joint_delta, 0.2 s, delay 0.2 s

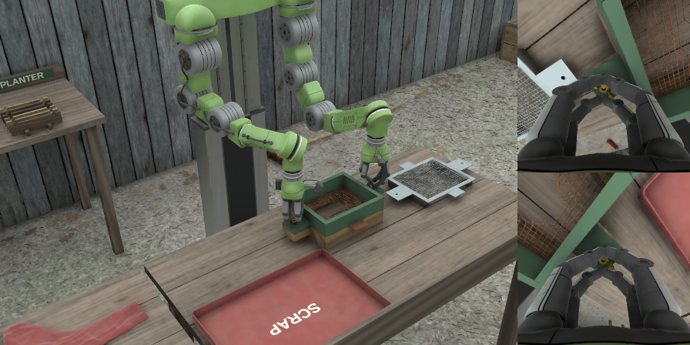R joints -8 -19 86 32 137 123 -170, 498 -138 93, 0 0 -100, 71 -71 0, 0, tips 19 -4 146, 18 7 146, -18 3 146, -18 -8 147. L joints 0 4 28 86 105 165 164, 498 198 92, 0 0 -100, -51 -86 0, 0, tips 18 5 146, 18 -8 146, -18 -9 146, -18 4 146. Torso joints 757. Base. Camera 1678 -981 1150, -73 45 -52, 55 83 -5

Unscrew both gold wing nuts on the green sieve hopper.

R500507483535474545715506t500491501i500506500m500510500r500495500 L499458599439511487270513t500511501i500491501m500493501r500511501 B500500500
